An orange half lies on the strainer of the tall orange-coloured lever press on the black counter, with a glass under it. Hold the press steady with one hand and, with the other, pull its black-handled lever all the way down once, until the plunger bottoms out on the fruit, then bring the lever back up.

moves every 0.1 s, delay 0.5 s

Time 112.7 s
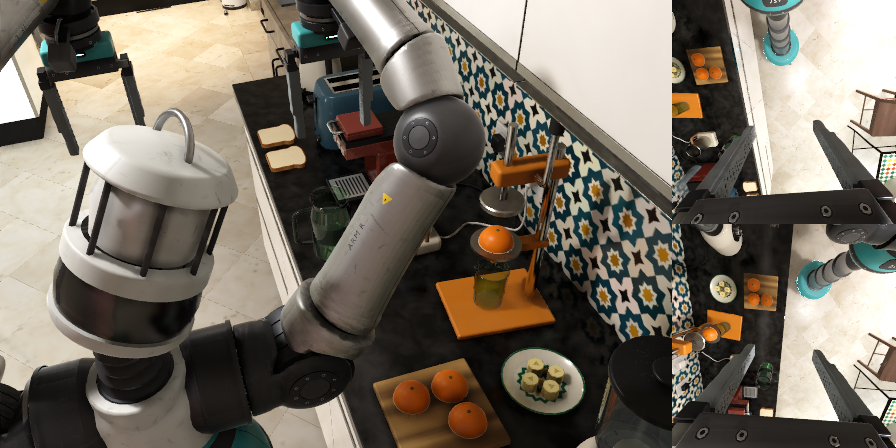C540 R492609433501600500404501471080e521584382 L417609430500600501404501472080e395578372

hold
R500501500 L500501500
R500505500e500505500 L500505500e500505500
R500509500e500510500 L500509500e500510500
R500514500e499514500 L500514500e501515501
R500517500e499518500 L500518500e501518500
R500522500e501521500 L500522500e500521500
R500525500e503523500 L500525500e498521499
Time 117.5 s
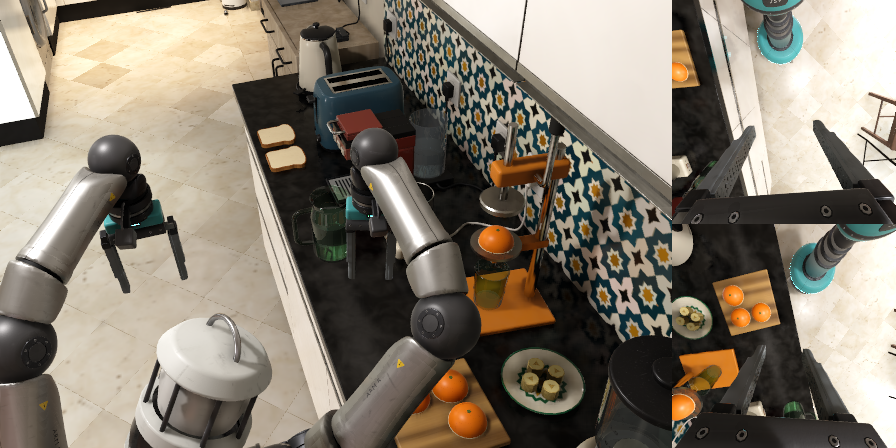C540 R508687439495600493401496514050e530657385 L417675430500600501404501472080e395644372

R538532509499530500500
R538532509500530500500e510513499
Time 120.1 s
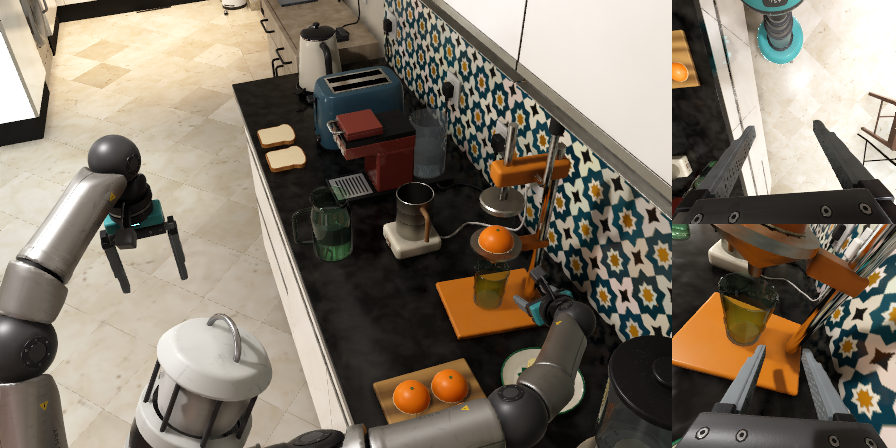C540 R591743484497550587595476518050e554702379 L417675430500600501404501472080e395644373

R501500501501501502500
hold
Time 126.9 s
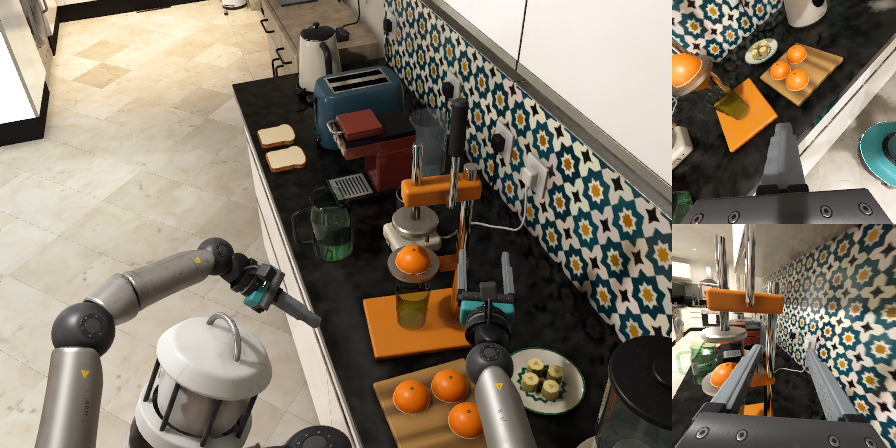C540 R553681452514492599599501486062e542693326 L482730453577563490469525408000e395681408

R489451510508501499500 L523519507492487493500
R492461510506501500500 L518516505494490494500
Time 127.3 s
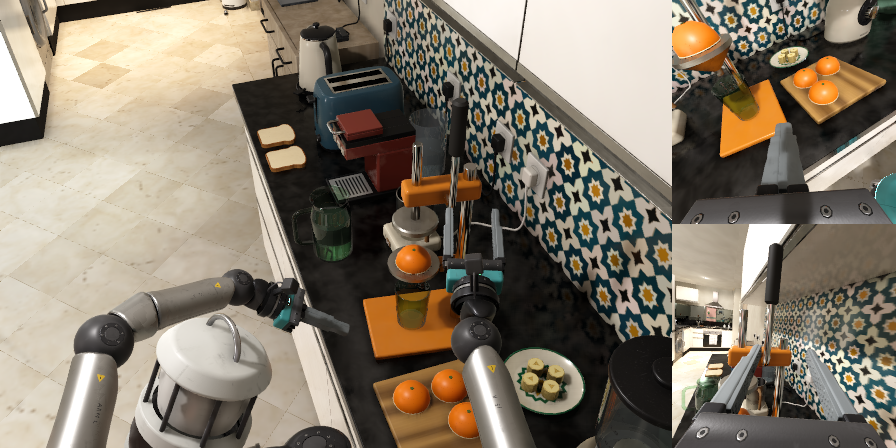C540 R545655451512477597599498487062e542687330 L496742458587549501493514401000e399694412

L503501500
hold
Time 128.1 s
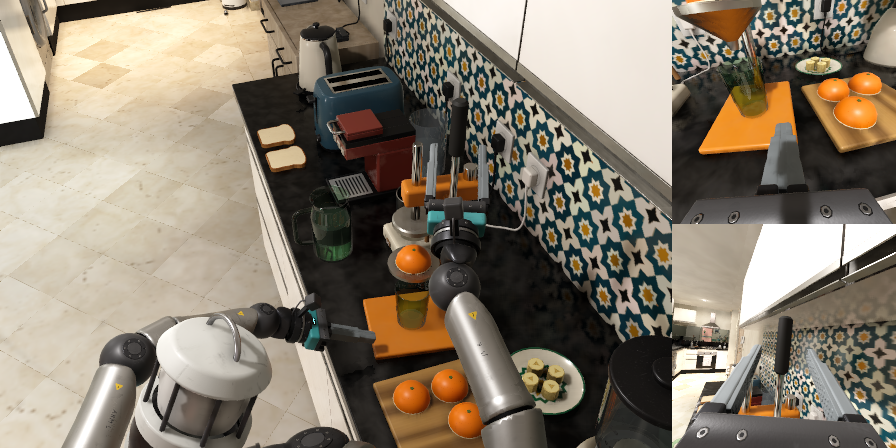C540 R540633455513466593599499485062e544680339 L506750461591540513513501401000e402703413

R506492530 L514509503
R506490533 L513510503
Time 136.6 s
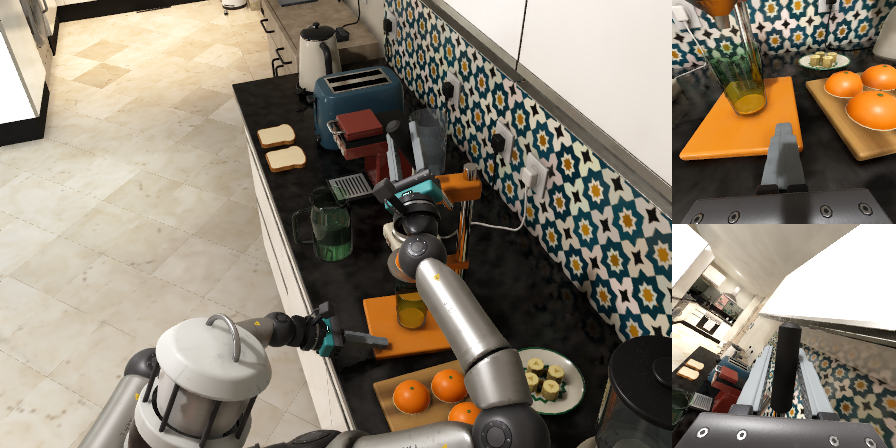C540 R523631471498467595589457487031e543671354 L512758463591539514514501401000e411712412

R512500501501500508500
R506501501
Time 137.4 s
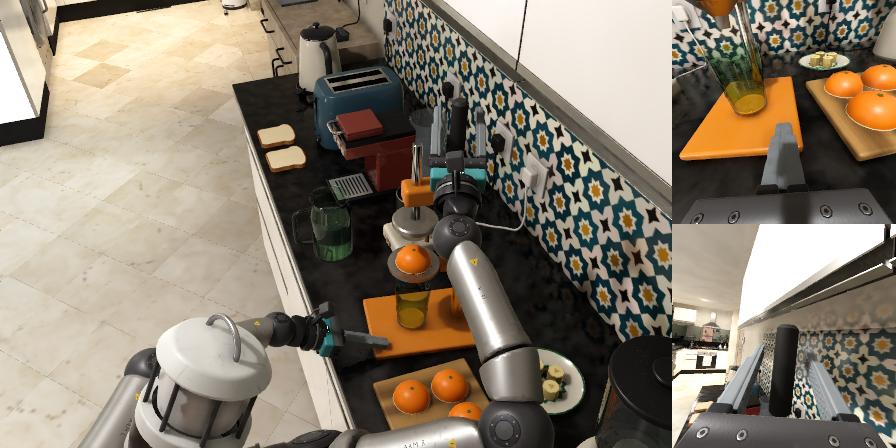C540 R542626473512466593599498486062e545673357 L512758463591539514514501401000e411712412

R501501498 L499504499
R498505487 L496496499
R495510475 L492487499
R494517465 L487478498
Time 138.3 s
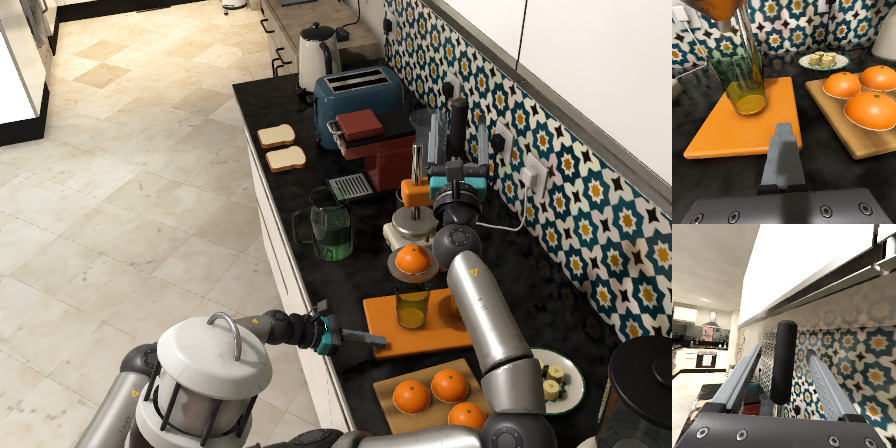C540 R541629466512466593599498486062e545677347 L510754462591540513514501401000e406706413

R514563494489500503500 L475482497
R518563499489501504500 L477484498
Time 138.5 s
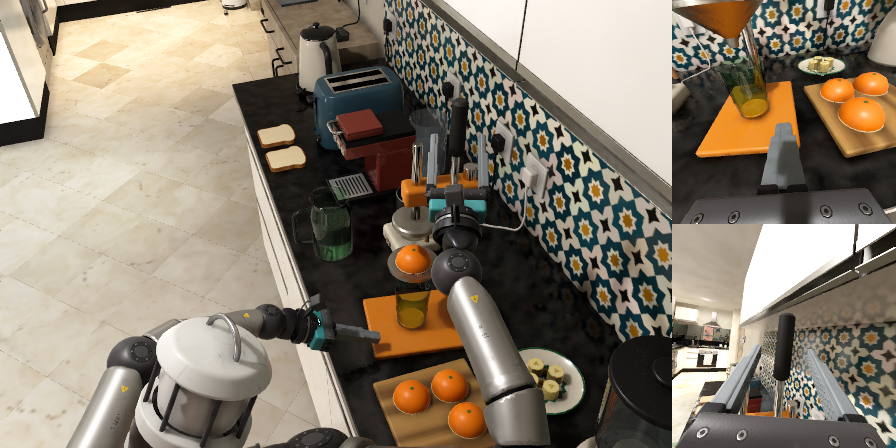C540 R541636458511467594599497487062e545683338 L506749462591540514514501401006e401702413

R520562505488502504500 L482487498
R520562509488502503500 L487490499
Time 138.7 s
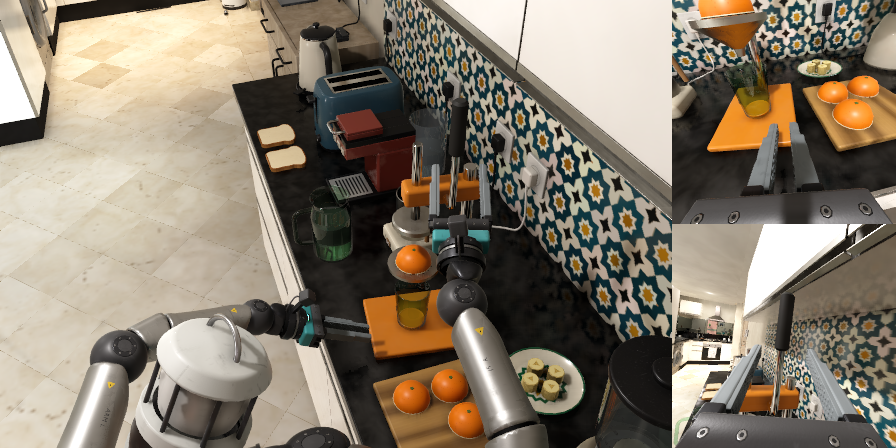C540 R542649453509473596599496489062e543688331 L500745461591540513514501401024e395698413

R519562512487502503500 L493495499
R518562514487501503500e510505513
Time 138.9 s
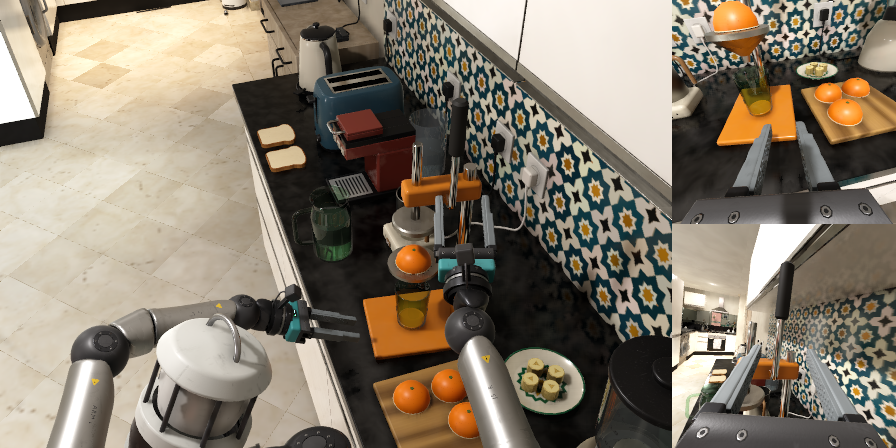C540 R544662451509480598599497490056e542692327 L494741460591540514514502401042e389694412

R515562517487501502500e513506519
R510561520487500501500e515507525
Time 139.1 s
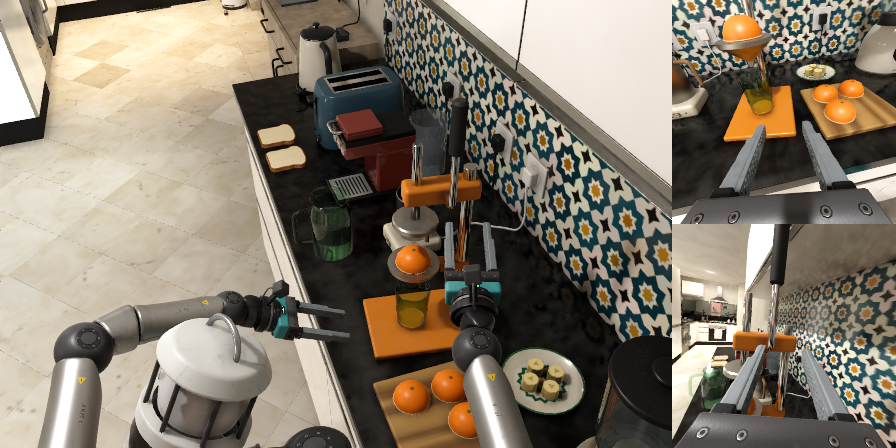C540 R548675451510488599599499490050e542695326 L489737460591540514515502401051e385692410

R503560524488499501500e516507529
R498557527489497502500e516509535
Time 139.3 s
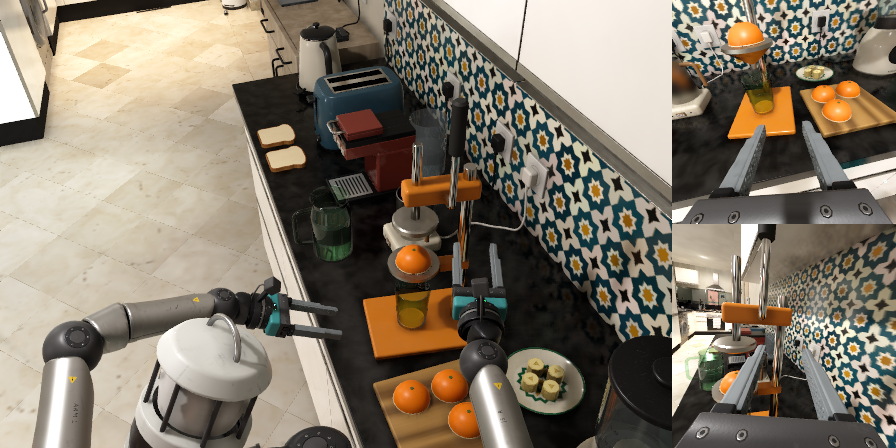C540 R552689453512497599599500488050e543696328 L487735459591540514514502401051e383690410

R493551528490496502500
R489544526491496501500
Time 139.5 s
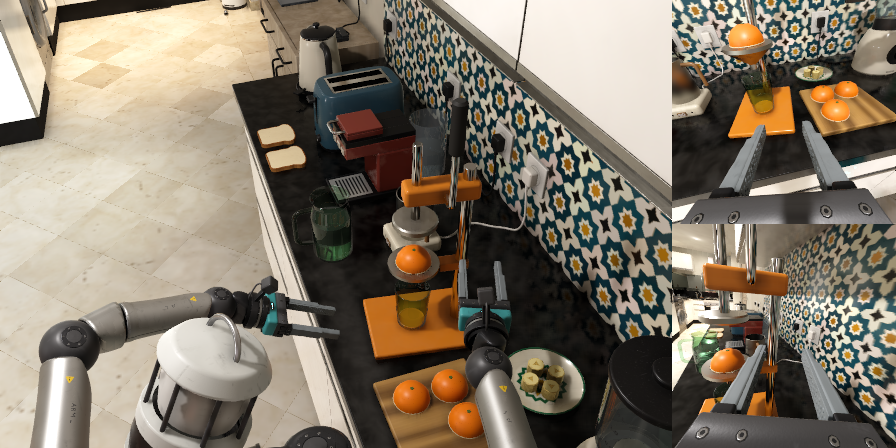C540 R556702457512506599599500488050e546698332 L487735459591540514514502401051e383690410

R488535521493497500500 L499500500
R490525516496498500500
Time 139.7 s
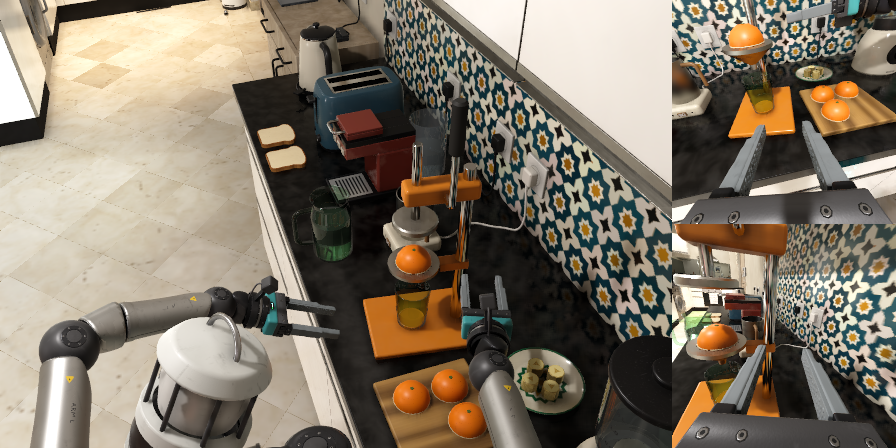C540 R557715462512515598599500488050e549700338 L487735459591540514514502401051e383690410

R494512509498499500500
R498504503
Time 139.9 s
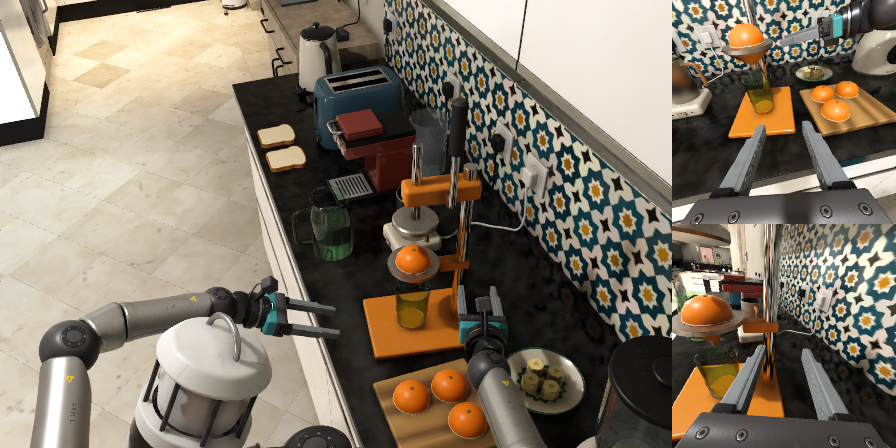C540 R557727468509523597600500491050e552702345 L487735459591540514514502401051e383691410

hold
hold
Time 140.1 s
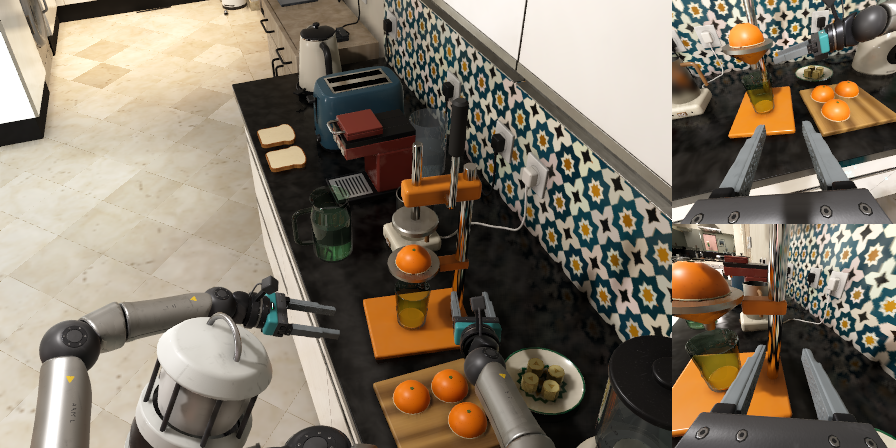C540 R554736473506529596600500494050e554703352 L487735459591540514514501401051e383690410

R500502508
R501505516
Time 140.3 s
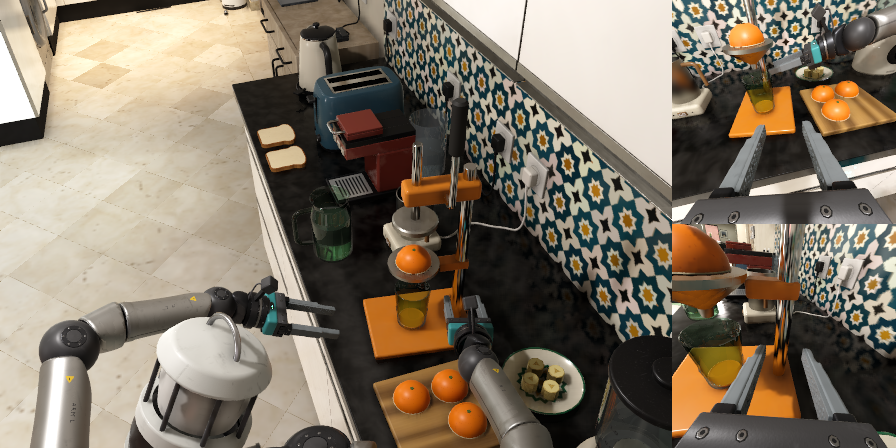C540 R552740476505531595600500495050e555705355 L487735459591540514514501401051e383691410

R502508523
R502508525
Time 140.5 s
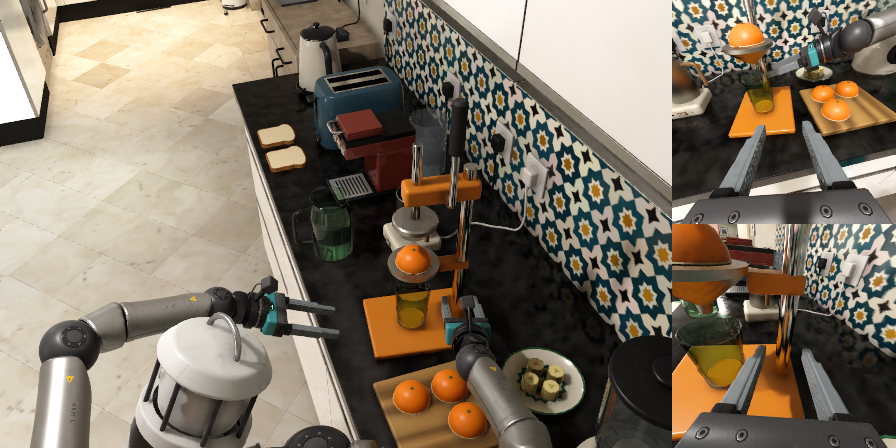C540 R552741476505532595600500495050e555704355 L487735459591540514514501401051e383691410

R501506522
R501505516500500500464
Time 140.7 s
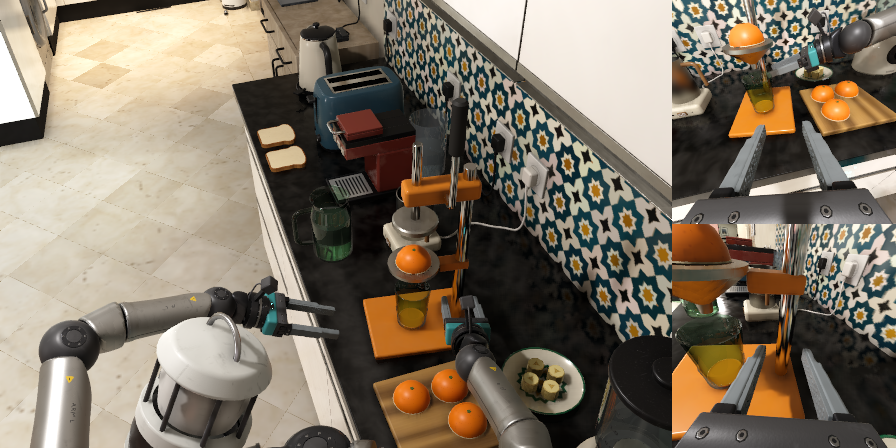C540 R552741477505532595600500495050e555705356 L487735459591540514514502401051e383691410

R501504509
R501502505
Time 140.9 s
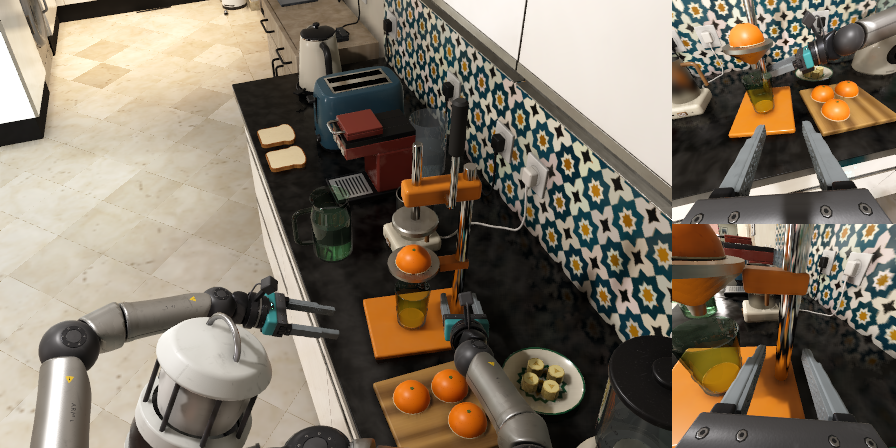C540 R552743482505532595600500495050e555706361 L487735459591540514514501401051e383691410

hold
hold
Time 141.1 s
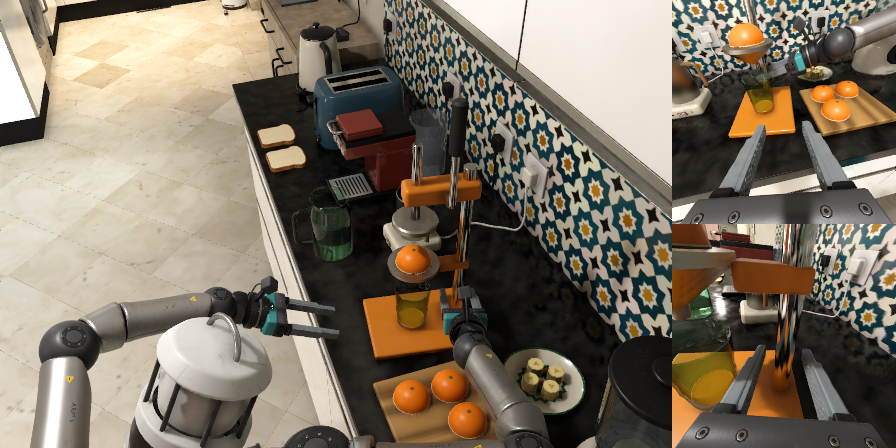C540 R552744487505532595600500495050e556707366 L487735459591540514514501401051e383691410

hold
hold
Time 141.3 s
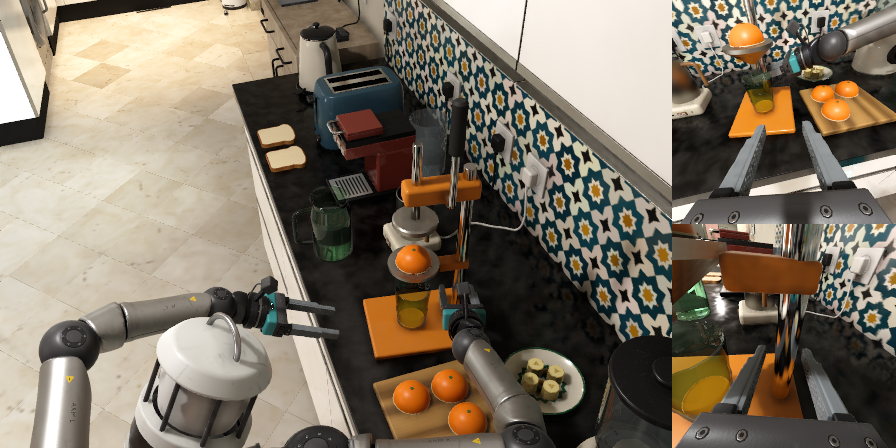C540 R552745490504532595600500495040e555708368 L487735459591540514514501401051e383691410

hold
R502500500
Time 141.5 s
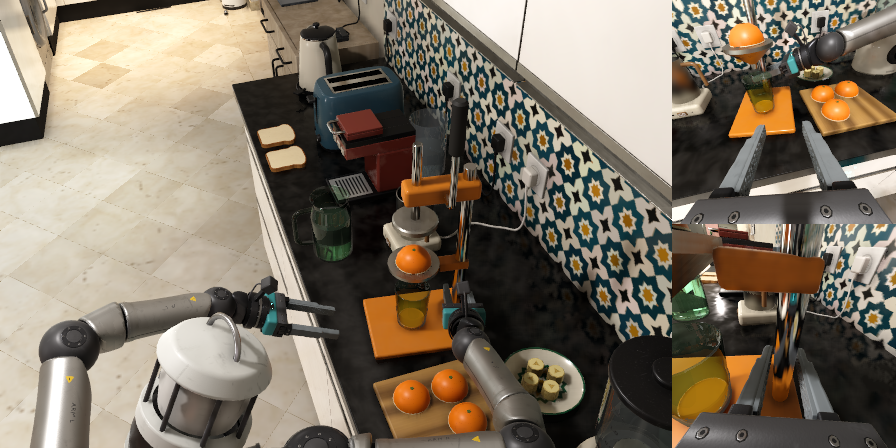C540 R552745490505532595600500495024e555708369 L487735459591540514514501401051e383691410

R505500501
R510500502
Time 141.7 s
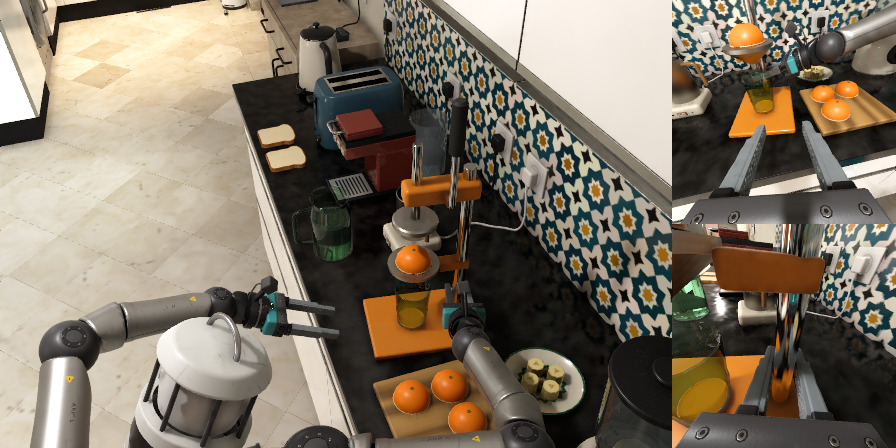C540 R552745490505532595600500495024e555708369 L487735459591540514514501401051e383691410

R516500504
R523500506
R529500507
R531500506
R532501506
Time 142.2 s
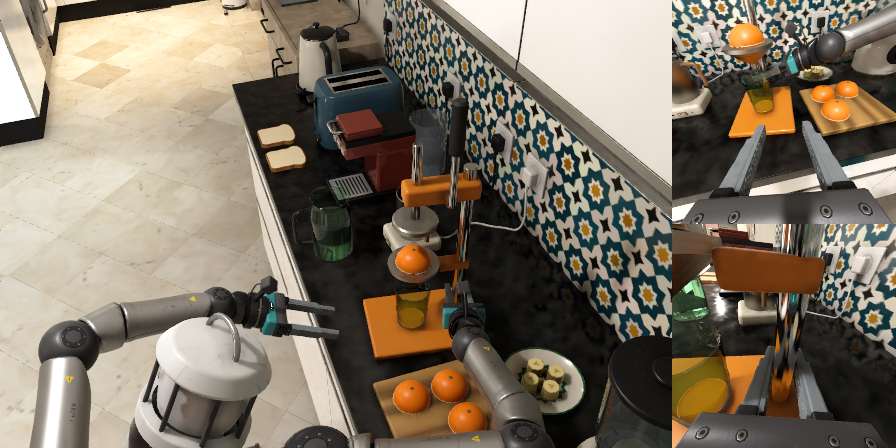C540 R552745490504532595600500496024e555708369 L487735459591540514514502401051e383691410

R535501506500503500500
R537501506
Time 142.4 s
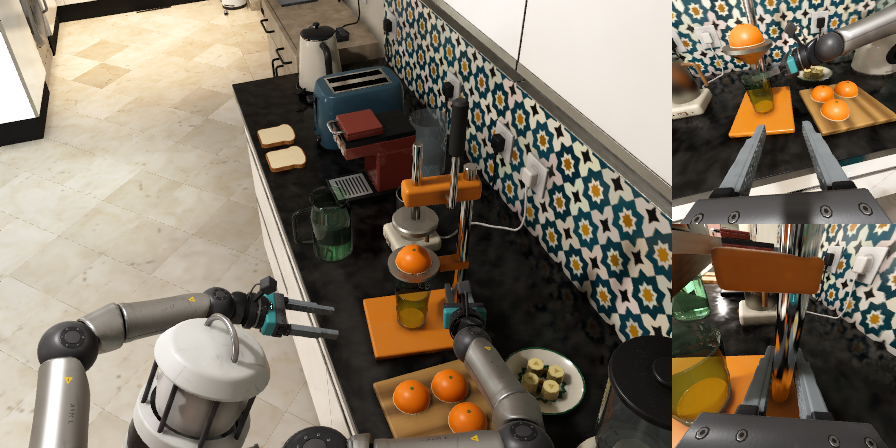C540 R553745491503532595600500497024e555707370 L486735459591540514514502401051e383691410

R537501506
R537501506
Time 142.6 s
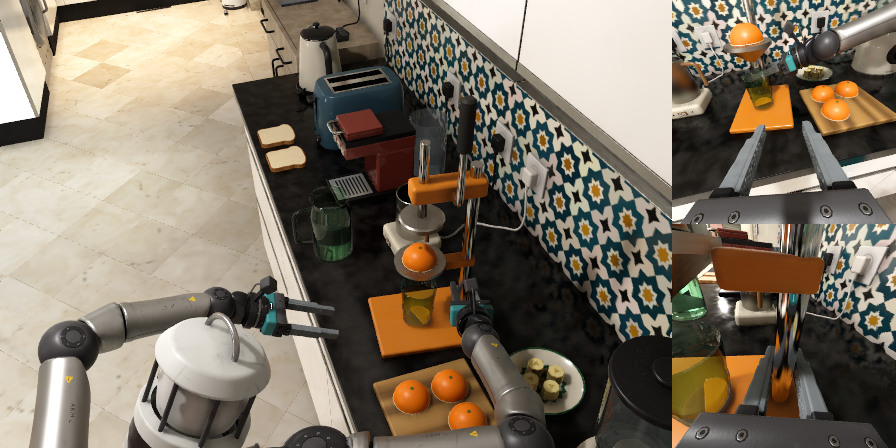C540 R557745492502532595600500498024e555707372 L487735459591540514514501401051e383691410

R537501506
R537501506
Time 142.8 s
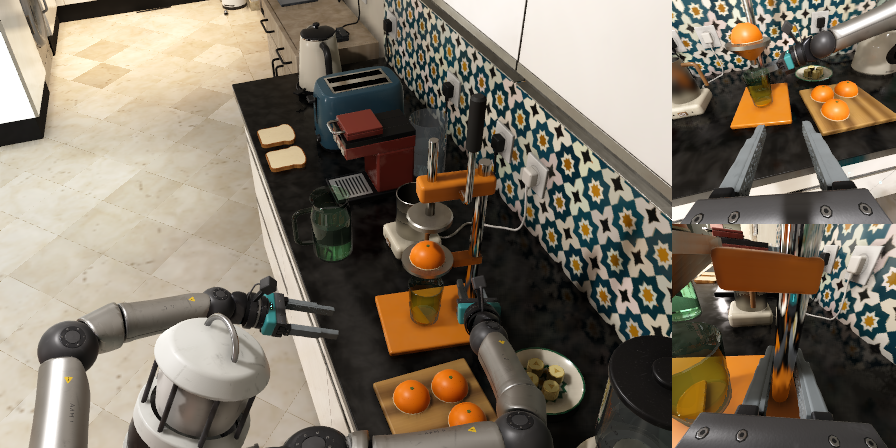C540 R562745494502532595600500498024e555706374 L486735459591540514514502401051e383691410

R537501506
R536501506
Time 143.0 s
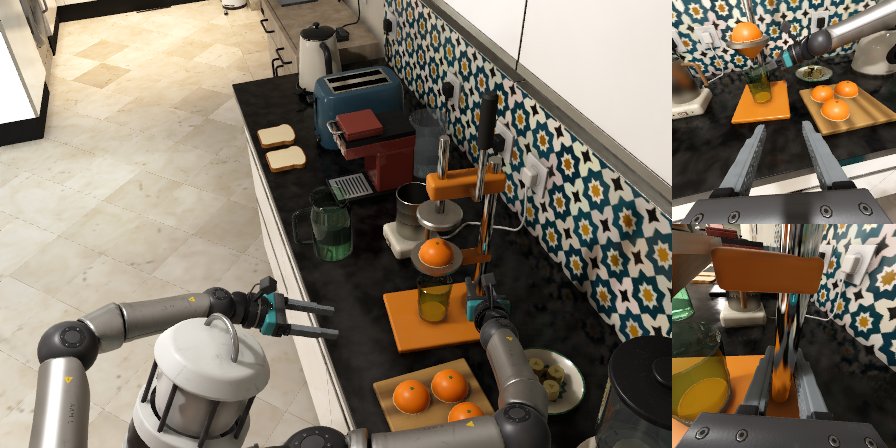C540 R567745496502531595600500498024e555705377 L487735459591540514514502401051e383691410

R536501506
R534501506
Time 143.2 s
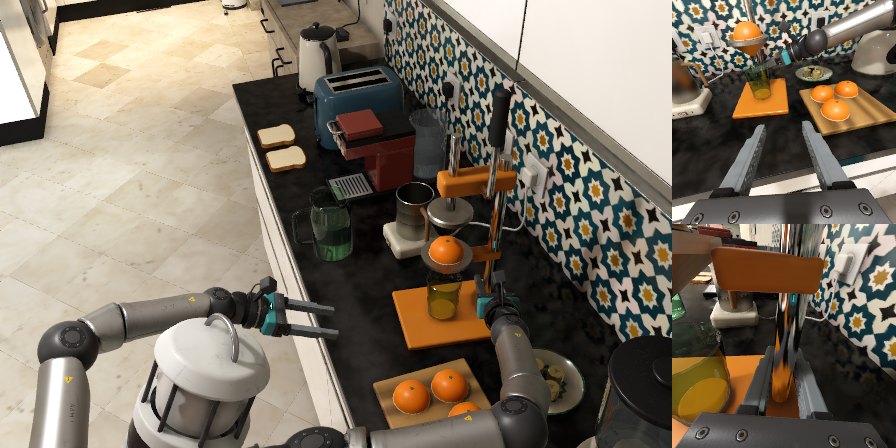C540 R572745497501531595600500499024e554705380 L486735459591540514514502401051e383691410

R532501505
R529501504
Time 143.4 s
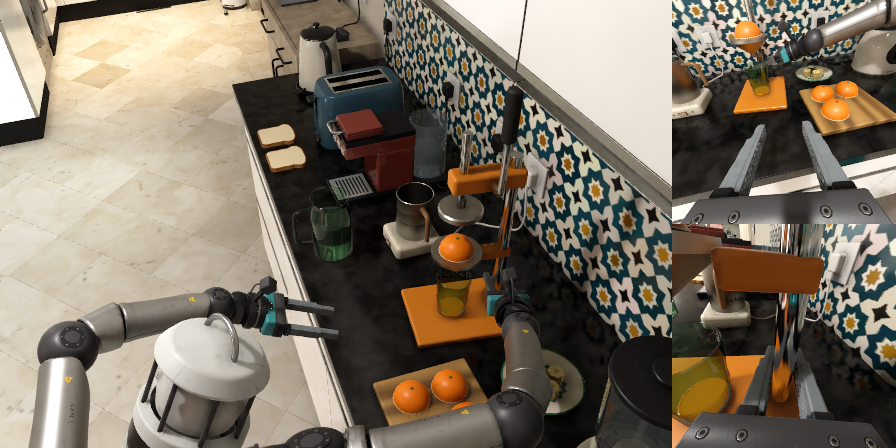C540 R577745499501531595600500499024e553706383 L487735459591540514514502401051e383691410

R527500504
R524501503
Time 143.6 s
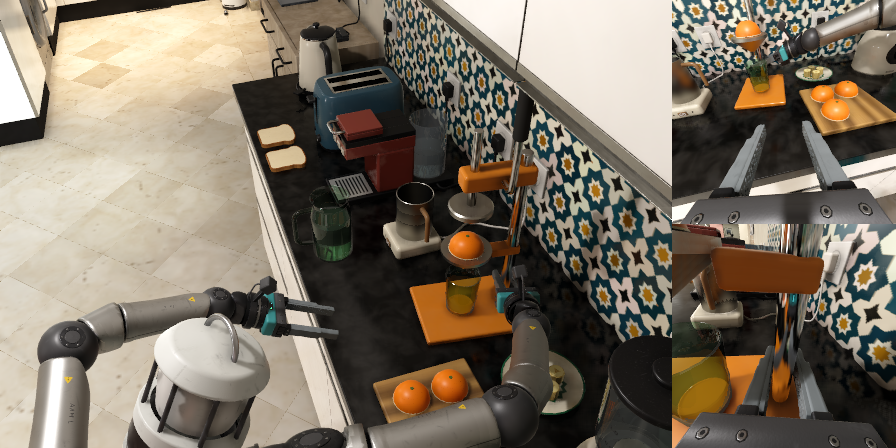C540 R582745500501532595600500499024e552708387 L486735459591540514514502401051e383691410

R521501502
R517501501
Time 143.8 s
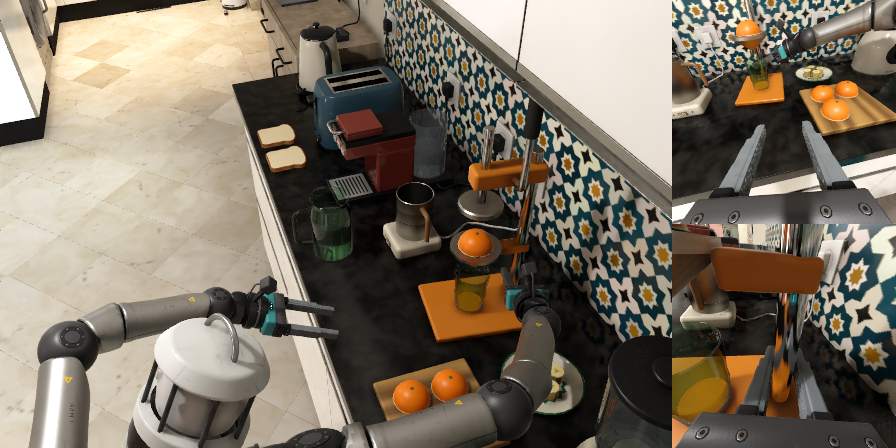C540 R587745502501532595600500499024e551711391 L487735459591540514514502401051e383691410

hold
R511501500
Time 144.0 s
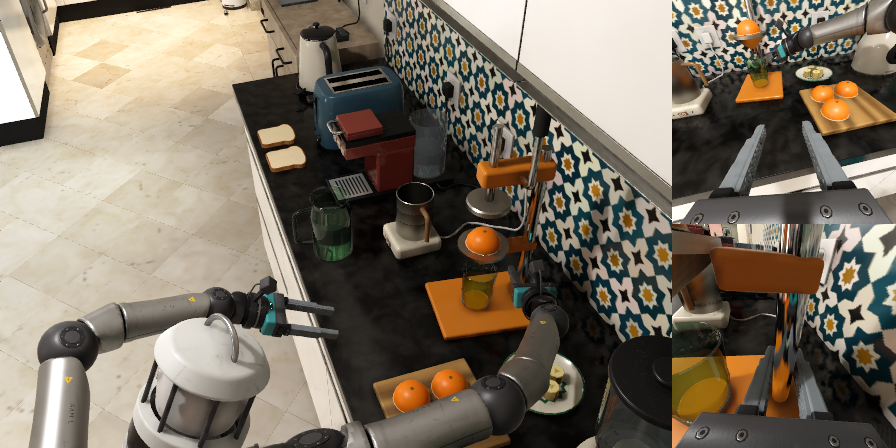C540 R591745503501532595600500499024e549713395 L486735459591540514514502401051e383691410

R509501499
hold
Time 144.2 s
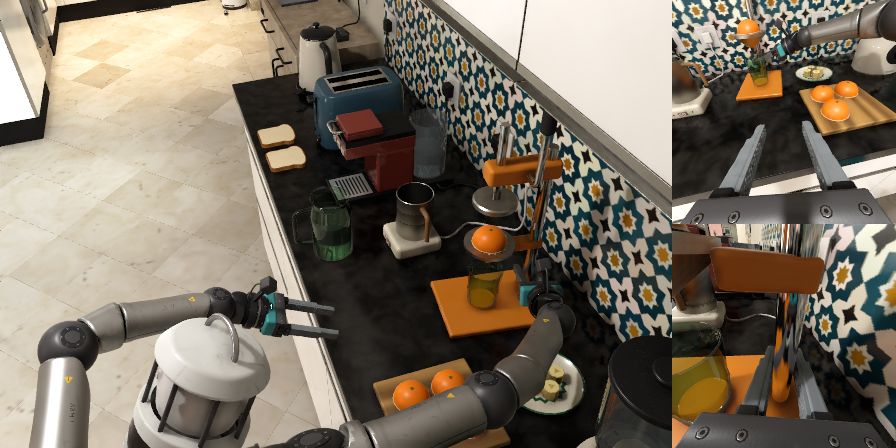C540 R594745504502532595600500498024e547715399 L487735459591540514514502401051e383691410

R508501499500502500526
R505501499
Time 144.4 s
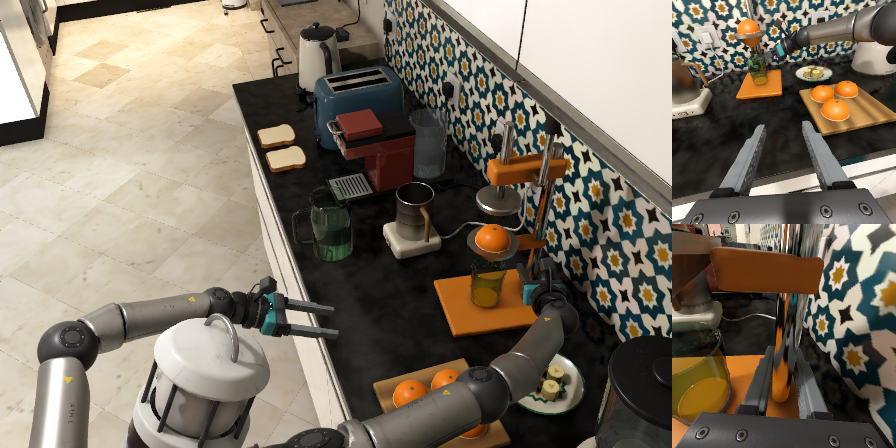C540 R595745504502532595600500498024e546716401 L486735459591540514514502401051e383691410

R500501499
R495500499
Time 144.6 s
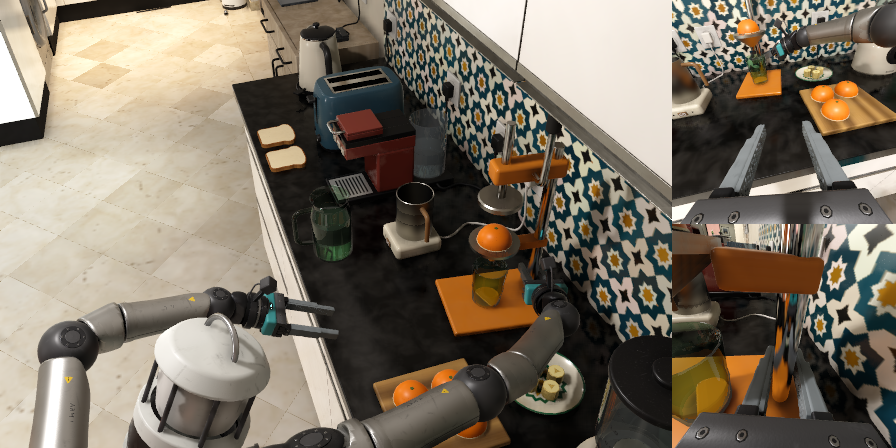C540 R595745504502532595600500497024e546717402 L486735459591540514514502401051e383691410

R497499498
R500498492500501500500
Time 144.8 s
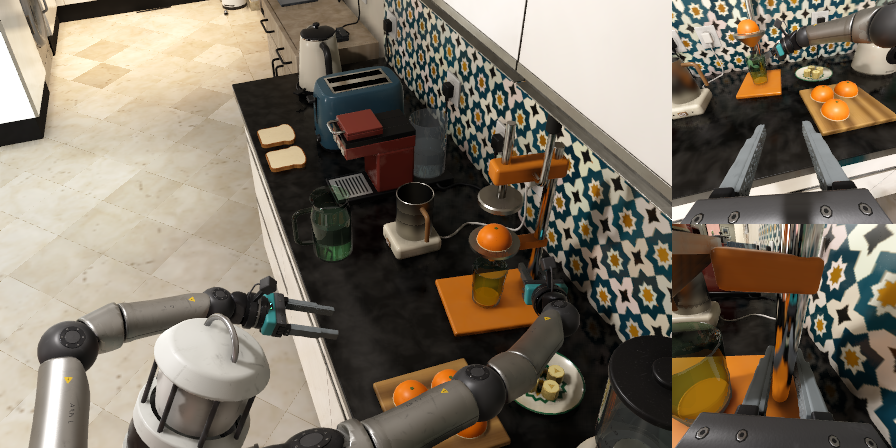C540 R595745504502532595600500497024e546717402 L486735459591540514514502401051e383691410

R499496484
R498492475500501500500
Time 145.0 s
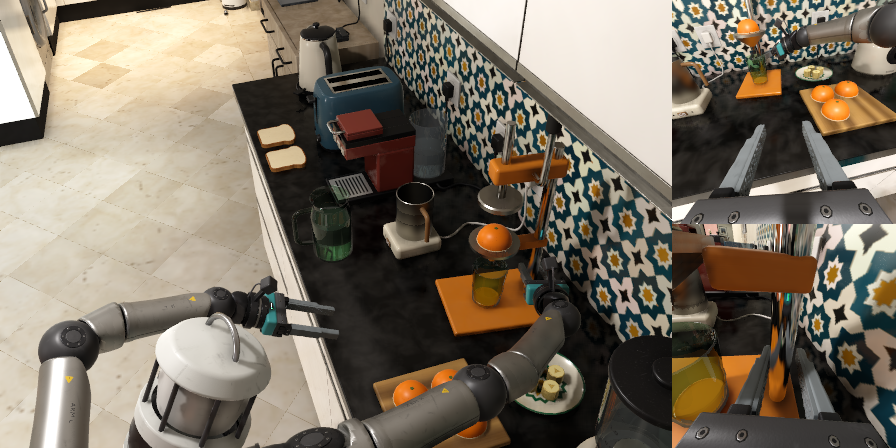C540 R596745504504532595600500496041e547716399 L487736459591540513514501401051e383691410

R497490470500502500500
R496489467500503500500e507470461
